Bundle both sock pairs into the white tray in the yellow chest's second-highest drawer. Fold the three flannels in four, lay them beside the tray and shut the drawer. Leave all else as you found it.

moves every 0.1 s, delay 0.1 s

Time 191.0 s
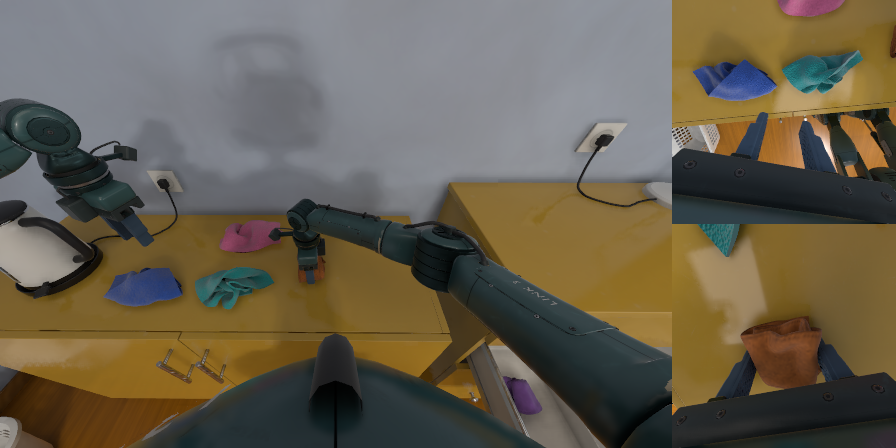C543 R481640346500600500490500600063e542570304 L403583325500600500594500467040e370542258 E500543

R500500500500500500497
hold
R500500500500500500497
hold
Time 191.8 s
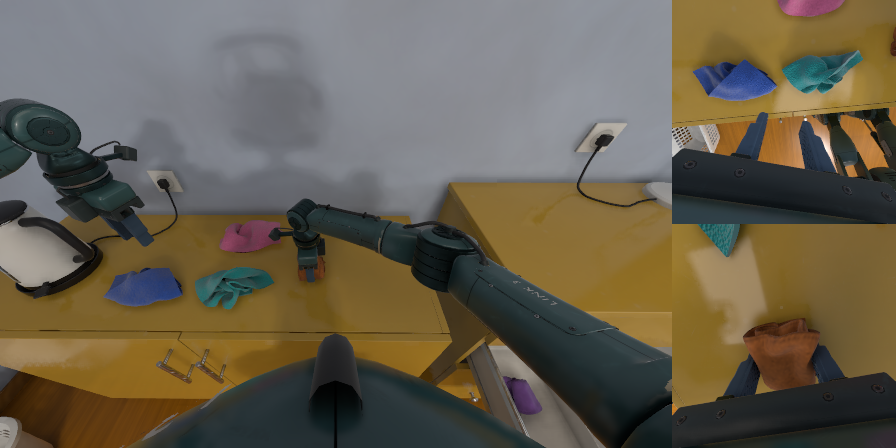C543 R481640346500600500490500600052e542570304 L403583325500600500594500467040e370542258 E500543

R500500500500500500497
hold
R500500500500500500497
hold
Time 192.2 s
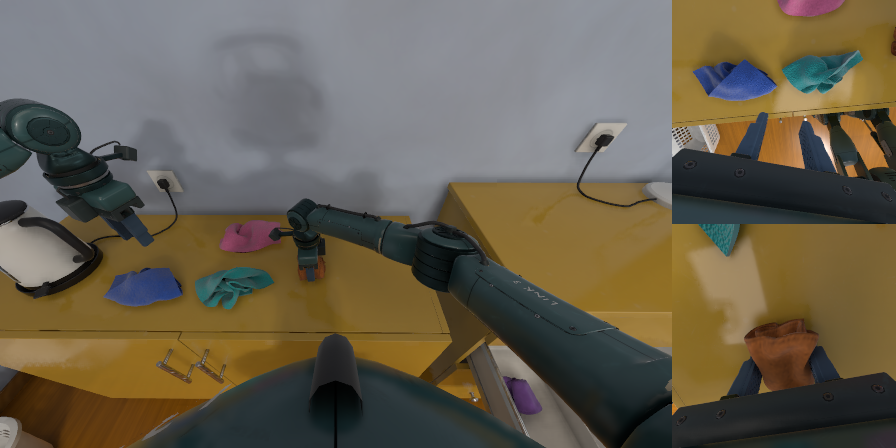C543 R481640346500600500490500600046e542570305 L403583325500600500594500467040e370542258 E500543

R500500500500500500497
hold
R500501500500500500497
R500501500
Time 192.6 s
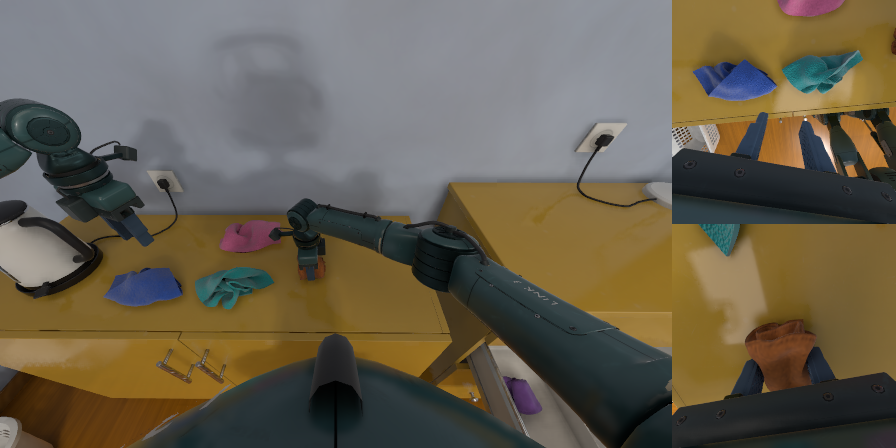C543 R481640346500600500490500600040e542570305 L403583325500600500594500467040e370542258 E500543

R500500500500500500497
hold
R500500500500500500497
hold
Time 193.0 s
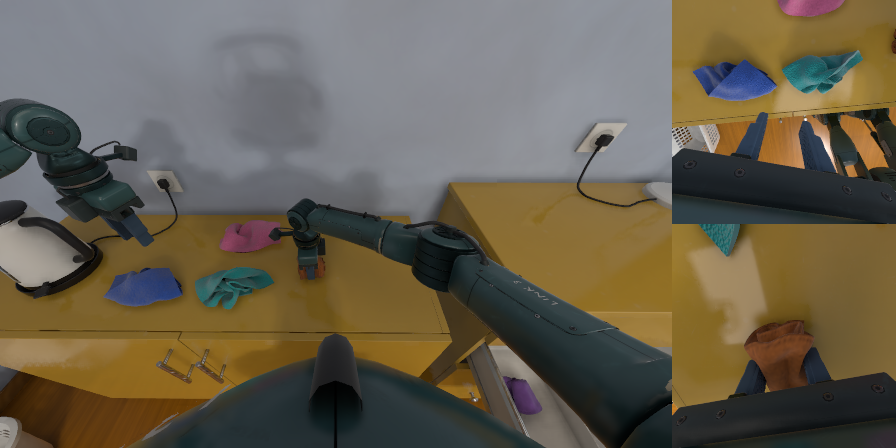C543 R481640346500600500490500600035e542570305 L403583325500600500594500467040e370542258 E500543

R500501500500500500497
hold
R500500500500500500497
R500500500
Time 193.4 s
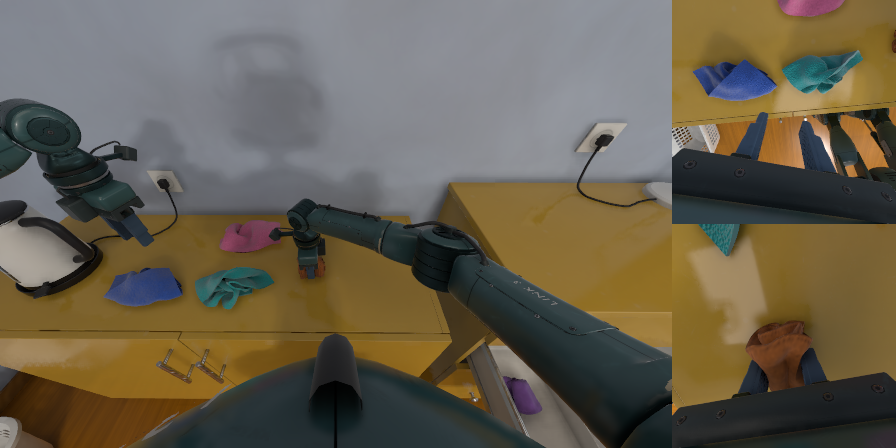C543 R481640346500600500490500600030e542570305 L403583325500600500594500467040e370542258 E500543

R500500500500500500497
hold
R500500500500500500497
hold
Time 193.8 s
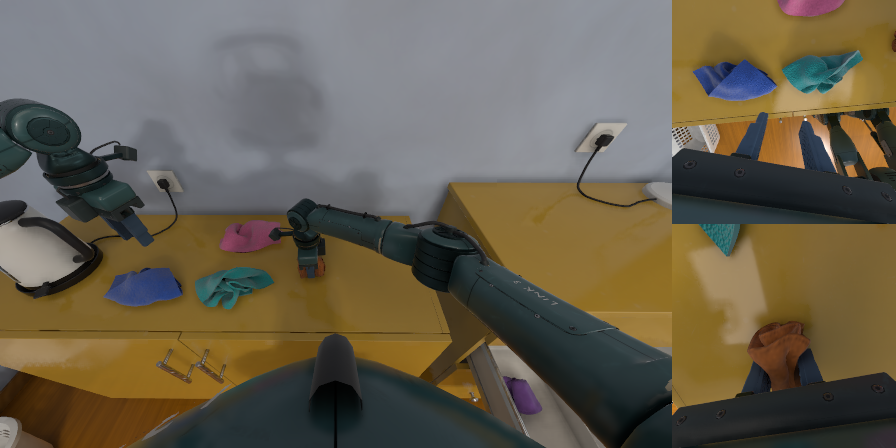C543 R481640346500600500490500600025e542570305 L403583325500600500594500467040e370542258 E500543

R500501500500500500497
hold
R500500500500500500497
R500500500
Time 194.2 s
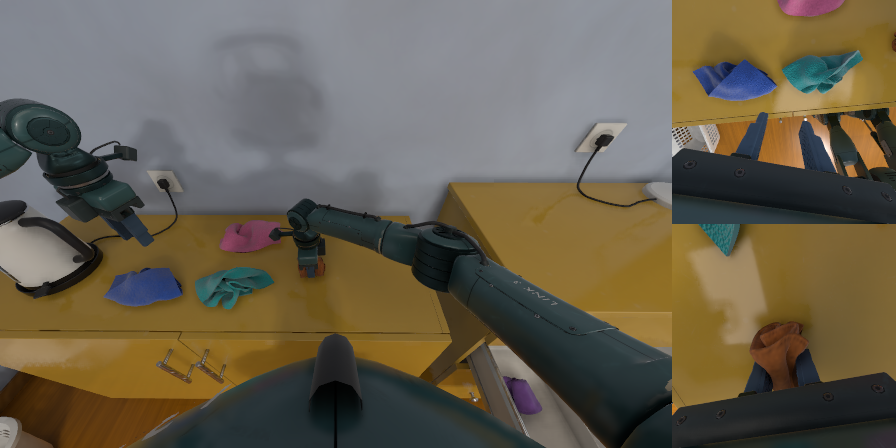C543 R481640346500600500490500600022e542570305 L403583325500600500594500467040e370542258 E500543

R500500500500500500497
hold
R500501500500500500497
hold
R500500500500500500497
hold
R500501500500500500497
hold
R500500500
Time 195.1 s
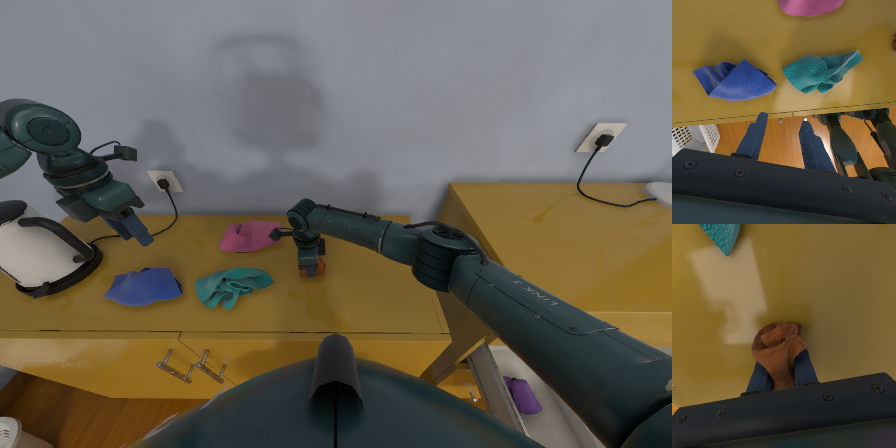C543 R481640346500600500490500600021e542570305 L403583325500600500594500467040e370542258 E500543

hold
R501496500
R501488498
R502481497
R502479496
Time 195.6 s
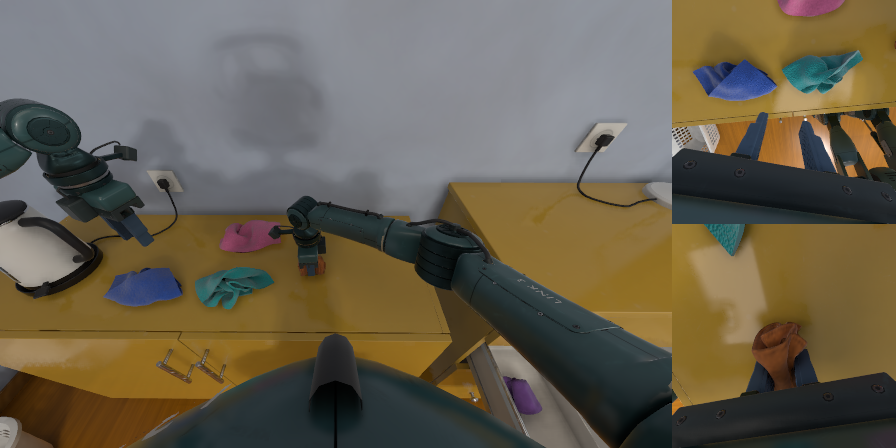C543 R481636345500600500490500600021e544569305 L403583325500600500594500467040e370542258 E500543

R504480495
R507483491
R514487486
R522491481500501500500e533499502
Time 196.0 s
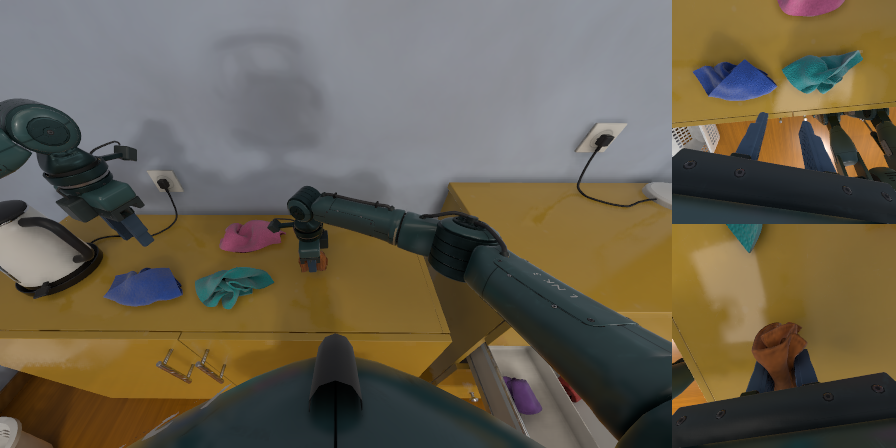C543 R484628342500600500490500600021e549567307 L403583325500600500594500467040e370542258 E500543

R528495475e540501500
R533498471500501500500e544502497
R536501468e544505493
R537501468499501499500
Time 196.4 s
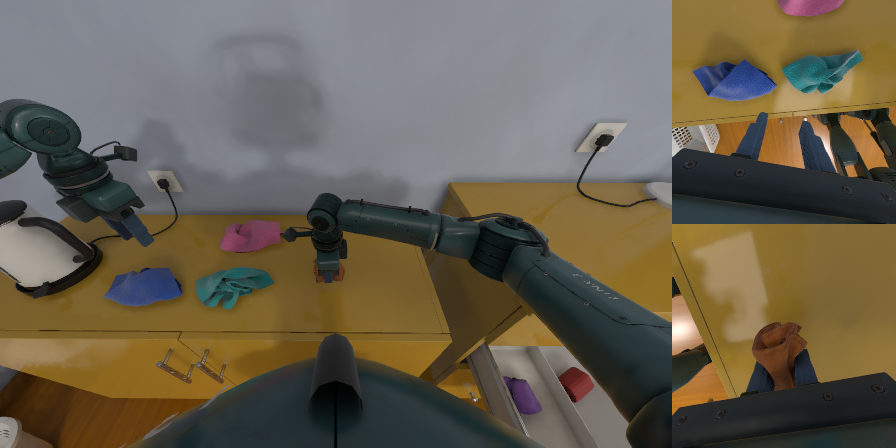C543 R497626331499600501492499600021e566567307 L403583325500600500594500467040e370542258 E500543

R537501467499501499500
R537500467499501500500
R537501467500501500500
R537501468
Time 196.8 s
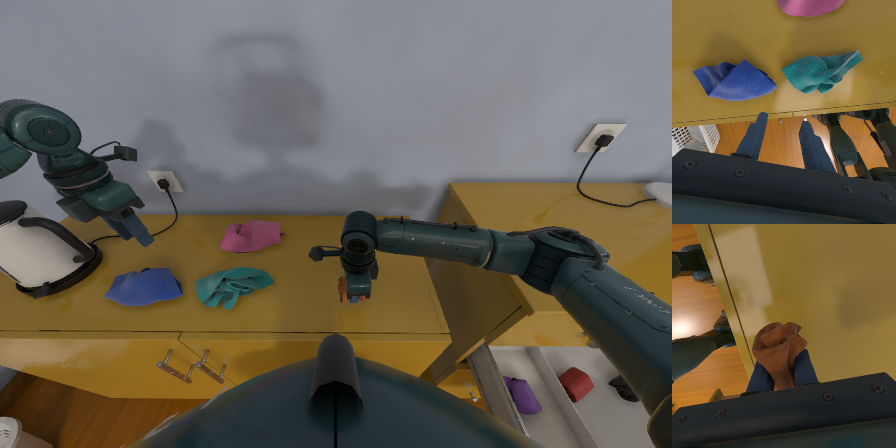C543 R513626317500600500493500600021e584569302 L403583325500600500594500467040e370542258 E500543

R536501468499501499500
R537501468
R537501468499501500500
R537501467500501500500
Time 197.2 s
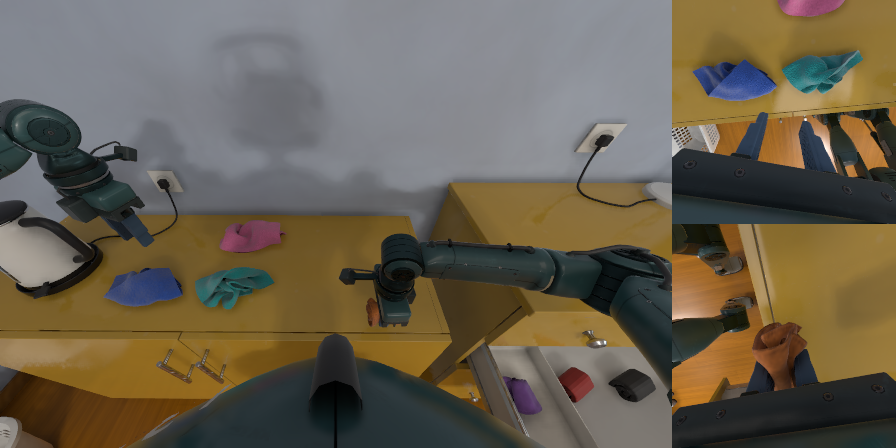C543 R528627304500600500494500600021e601569293 L403583325500600500594500467040e370542258 E500543

R537502468
R537503470500501499500
R539507472
R539512474499501500500
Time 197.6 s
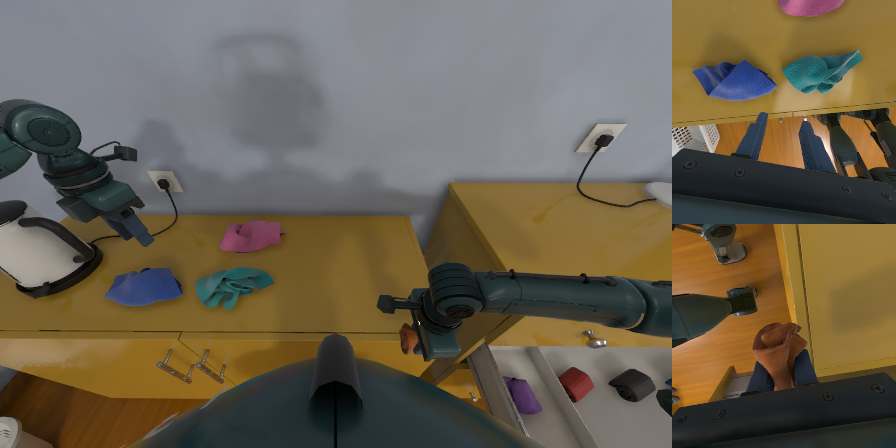C543 R544628291500600501496499600021e616566280 L403583325500600500594500467040e370542258 E500543

R541516476499501500500
R542518478
R543519479500501499500
R543520478
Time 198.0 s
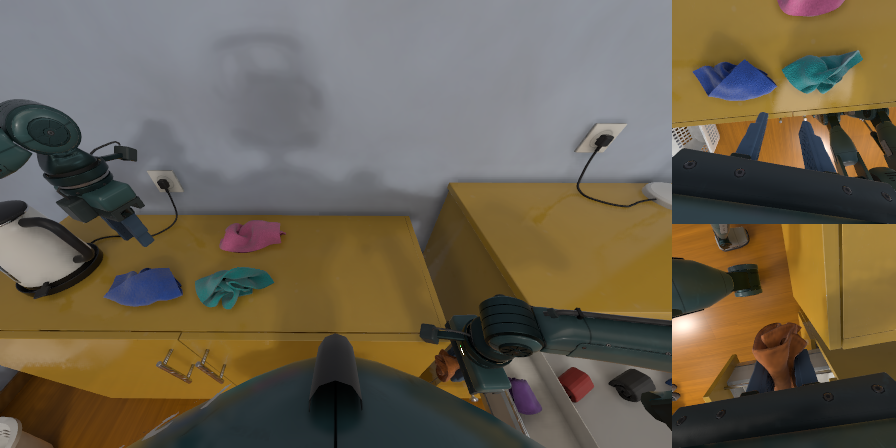C543 R562634281500600500497500600021e629559261 L403583325500600500594500467040e370542258 E500543

R543520478500501500500
R543520479500501500500
R543519479
R543517480500501500500
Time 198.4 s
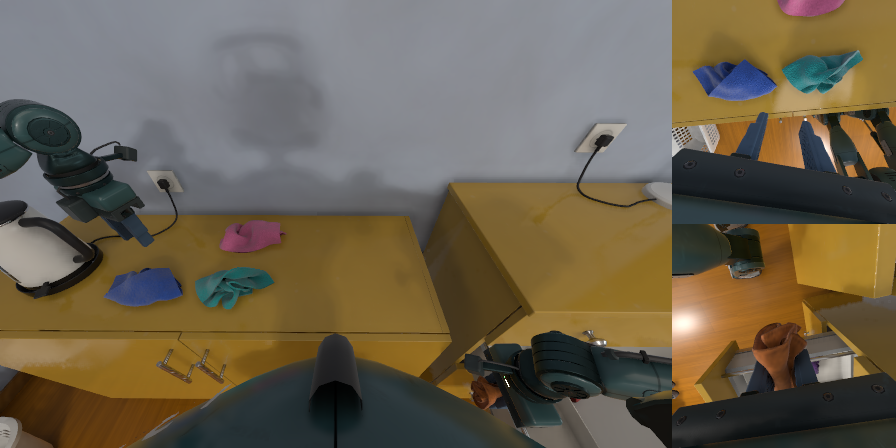C543 R580643272500600500498500600021e635548244 L403583325500600500594500467040e370542258 E500543

R544515482
R545513485500501500497
R546511487
R547510488e499485483
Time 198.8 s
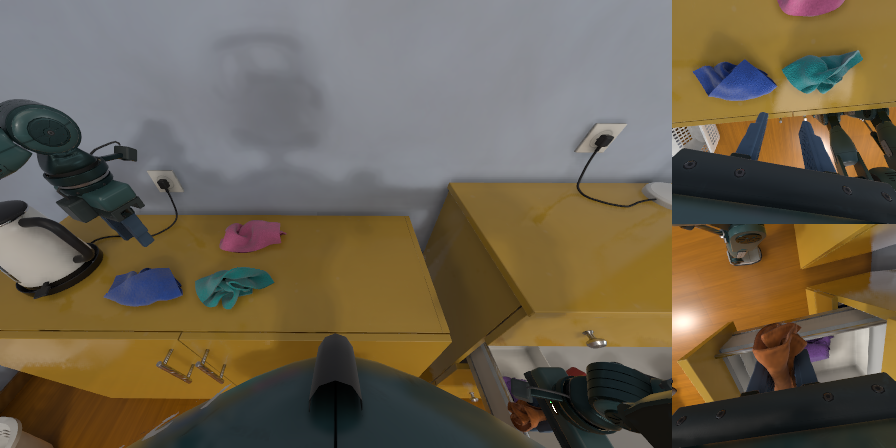C543 R599649265500600500500500600020e636539233 L403583325500600500594500467040e370542258 E500543

R547509489
R547508490
R545509490
R539512491
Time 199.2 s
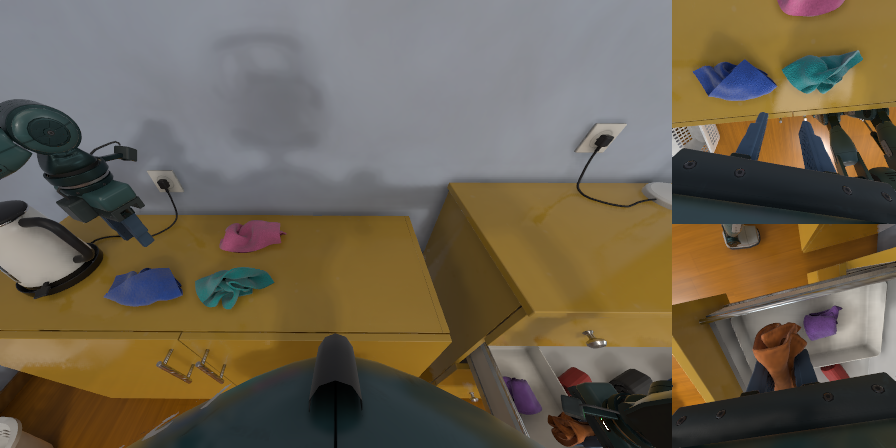C543 R619653261500600500500500600020e636533228 L403583325500600500594500467040e370542258 E500543

R532517493
R522523495
R512529496
R506533497
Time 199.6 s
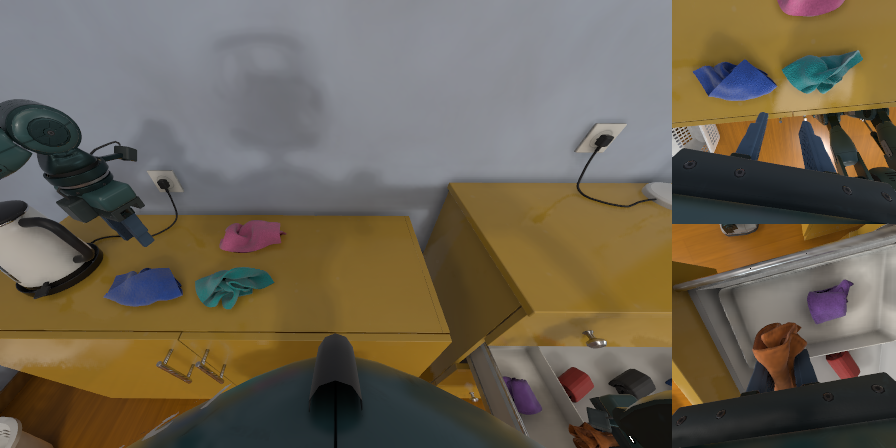C543 R631664258500600500500500600020e636538232 L403583325500600500594500467040e370542258 E500543

R503534498
R502534498
R501527499
R501513500
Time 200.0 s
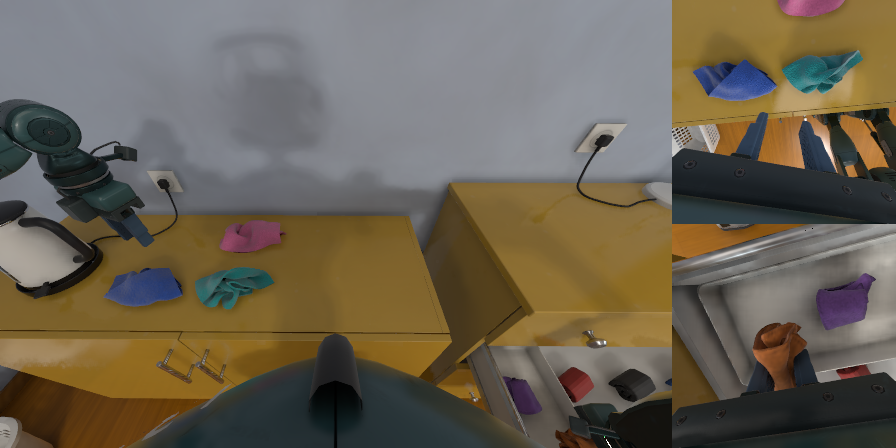C543 R632677257500600500500500600020e635549239 L403583325500600500594500467040e370542258 E500543

hold
hold
hold
R500500500
hold
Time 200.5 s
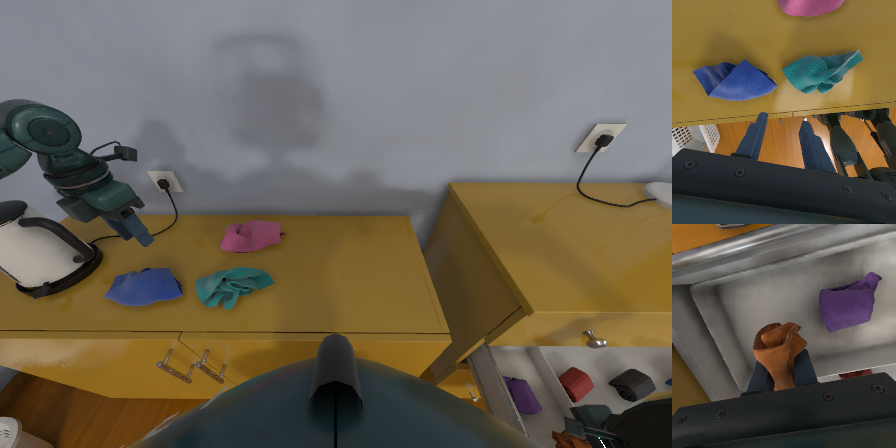C543 R632678257500600500500500600020e635550240 L403583325500600500594500467040e370542258 E500543

hold
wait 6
R499510499
R498521498
R498526497
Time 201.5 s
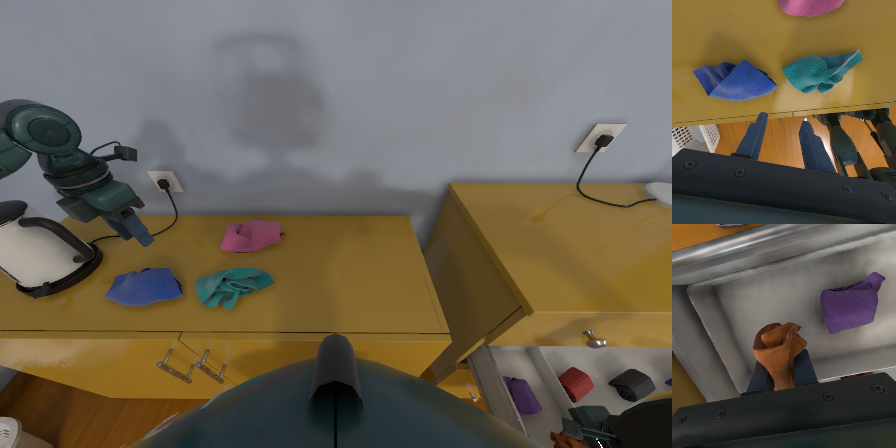C543 R632681257500600500500500600020e635551241 L403583325500600500594500467040e370542258 E500543

R498525497
R498525497
R499523497
R499514499
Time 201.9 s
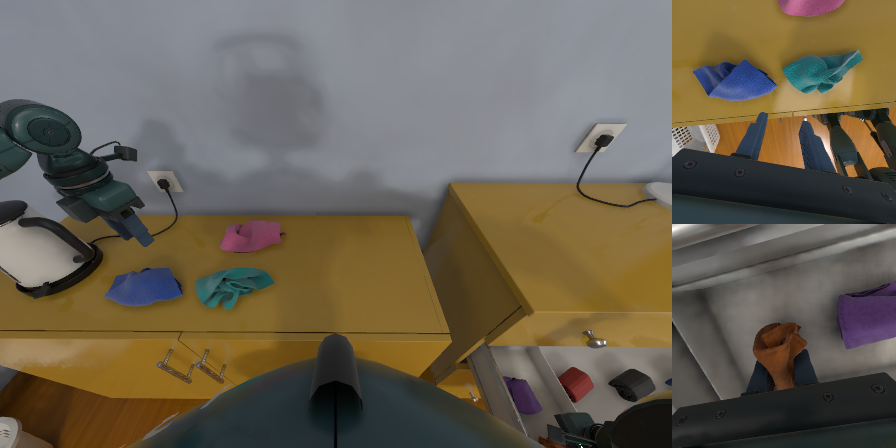C543 R631692256500600500500500600020e633561245 L403583325500600500594500467040e370542258 E500543

R500505499
hold
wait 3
R500501500
R500503500
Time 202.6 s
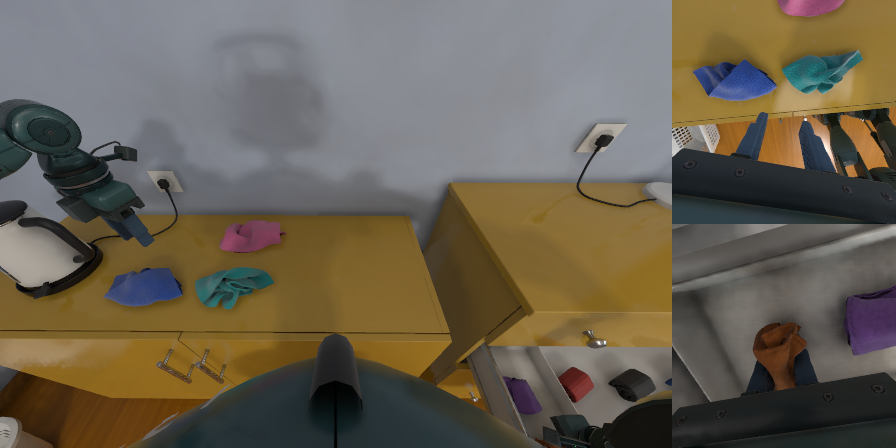C543 R631694255500600500500500600020e631565246 L403583325500600500594500467040e370542258 E500543

R500505500
R500506501
R501506501
R500506500
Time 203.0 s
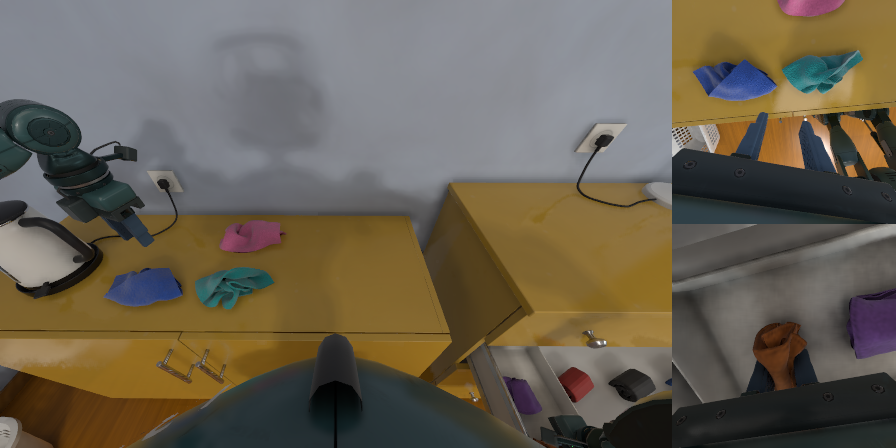C543 R631697255500600500500500600020e631566247 L403583325500600500594500467040e370542258 E500543

R500505500
R500505499
R500506500
R500499500
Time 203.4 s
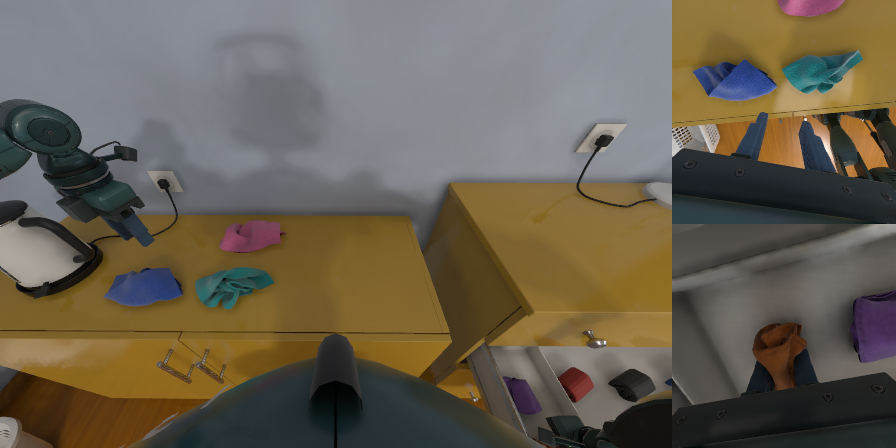C543 R631698255500600500500500600020e630568248 L403583325500600500594500467040e371542258 E500543

hold
hold
hold
hold
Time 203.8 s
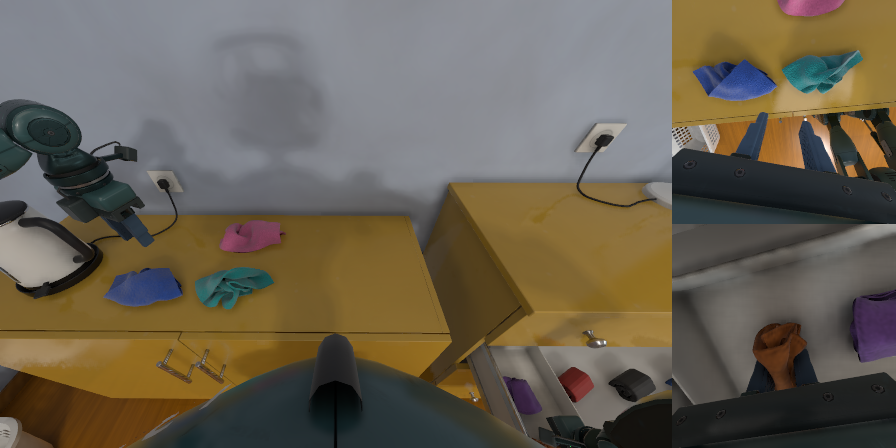C543 R631698255500600500500500600020e630568248 L403583325500600500594500467040e370542258 E500543

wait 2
R500500500500500500505
hold
R500500500500500500514
hold
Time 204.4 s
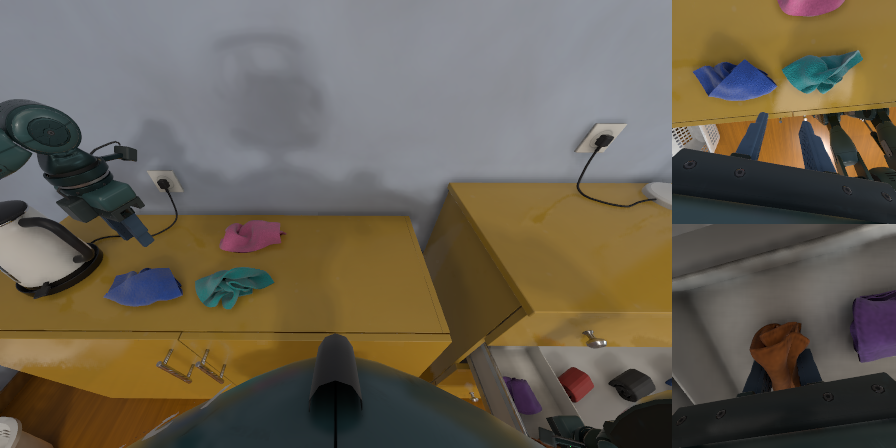C543 R631698255500600500500500600026e630568248 L403583325500600500594500467040e370542258 E500543

R500500500500500500515
hold
R500500500500500500515
hold
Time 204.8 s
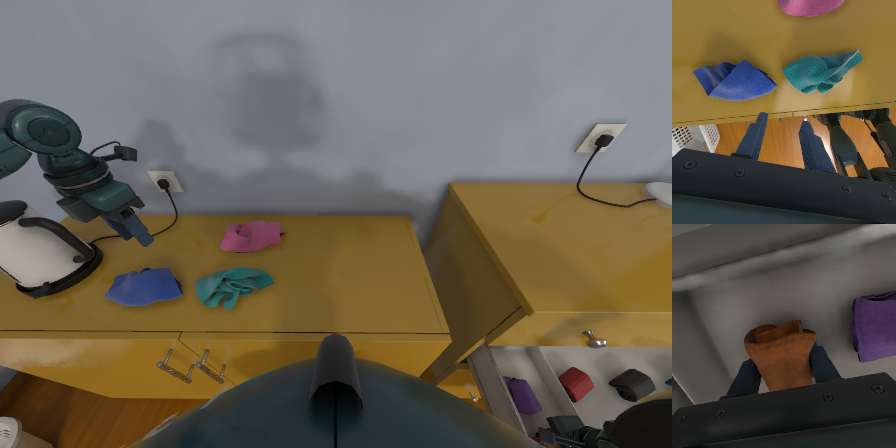C543 R631698255500600500500500600050e630568248 L403583325500600500594500467040e370542258 E500543

R500500500500500500514
hold
R500500500500500500515
R500498500
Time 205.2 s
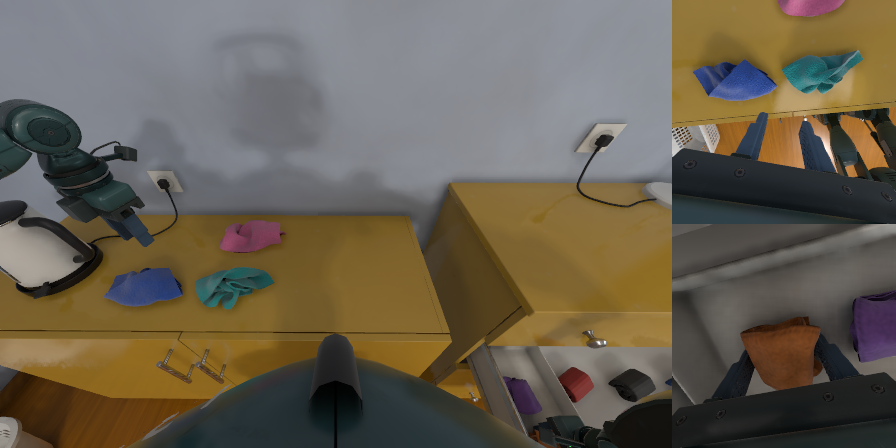C543 R631698255500600500500500600077e630568248 L403583325500600500594500467040e370542258 E500543

R500495500
R500489500
R500482500
R500475500
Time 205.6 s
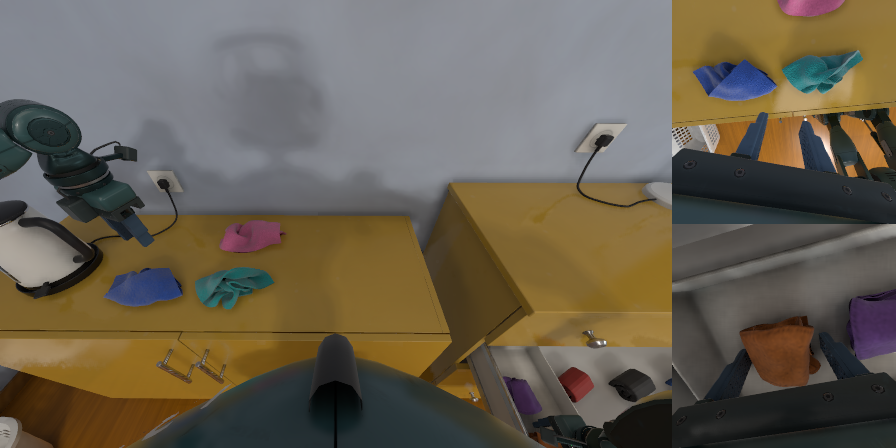C543 R631696255500600500500500600085e631566247 L403583325500600500594500467040e370542258 E500543

R500471500
R500470501
R499470500
R499477500
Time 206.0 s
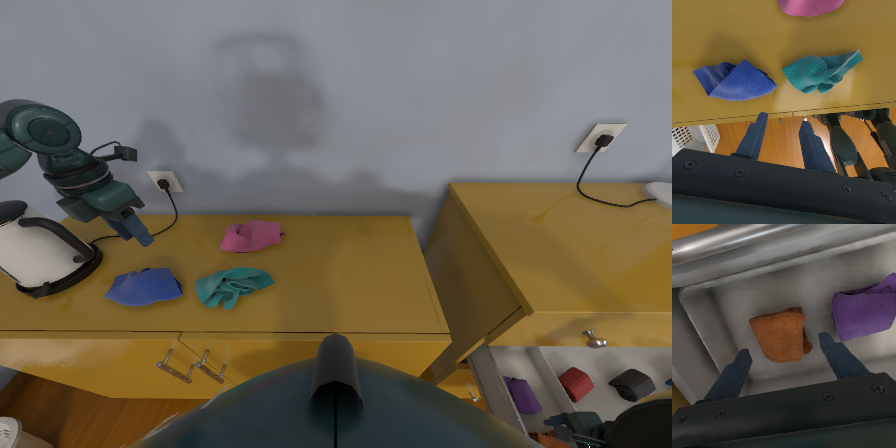C543 R631684255500600500500500600085e634555242 L403583325500600500594500467040e370542258 E500543

hold
hold
R500501500
R500500500
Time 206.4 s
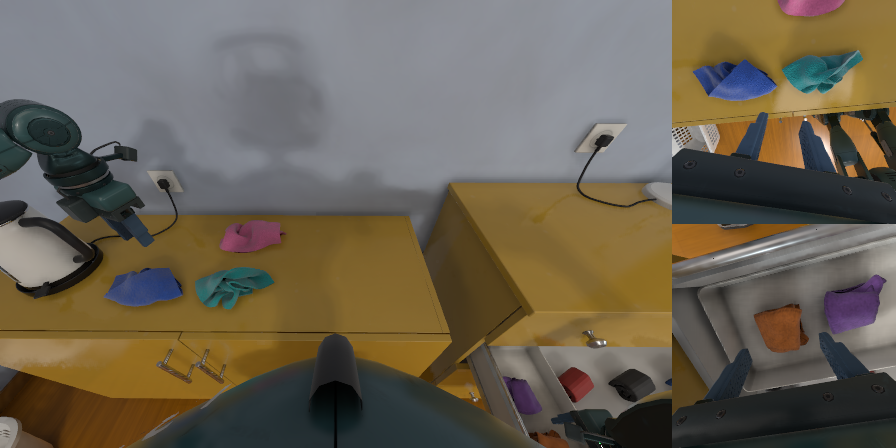C543 R631678255500600500500500600085e635550239 L403583325500600500594500467040e370542258 E500543

R499489501
R499473503
R499462505
R498459505
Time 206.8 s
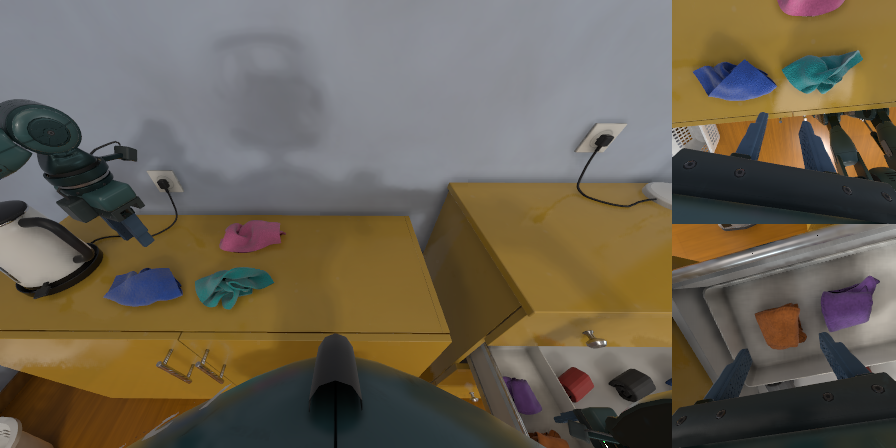C543 R631673256500600500500500600085e636545237 L403583325500600500594500467040e370542258 E500543

R497459504
R497459504
R498469503
R499487502
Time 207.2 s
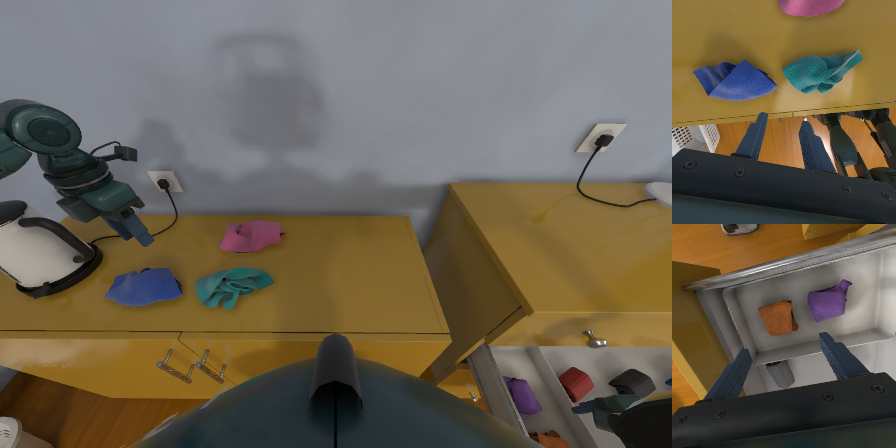C543 R630655258500600500500500600085e635531229 L403583325500600500594500467040e370542258 E500543

hold
hold
R497500500 L502501500
R481498504 L512510502500498500500
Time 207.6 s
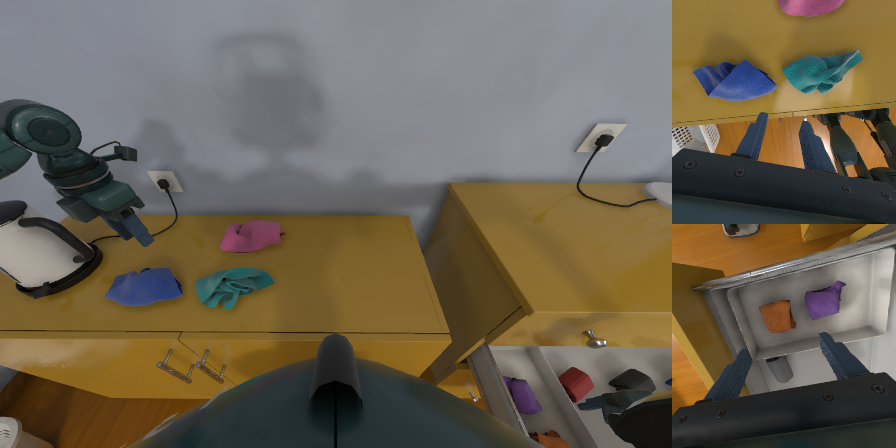C543 R630652259500600500500500600085e635528227 L403583325500600500594500467040e370542258 E500543

R464496508 L523519505500496500500
R456495511 L528523506500496500500
R455495511 L529523507500495500500
R455495510500499500500 L530523506500495500500
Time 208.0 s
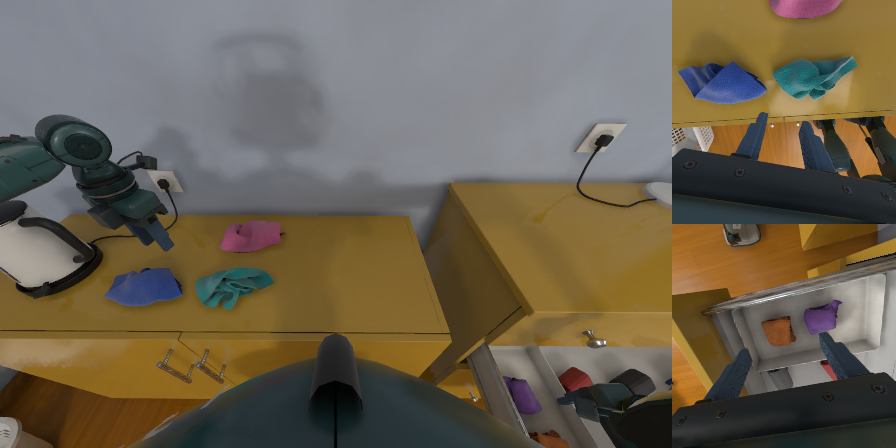C543 R617650261500600500500500600085e635530228 L411590327500600500596500471040e372544262 E500543

R455495511 L529523506500496500500
R455493512 L527522505500496500500
R456491514500500500495 L526521506500495500497
R457488516 L524519506500496499500
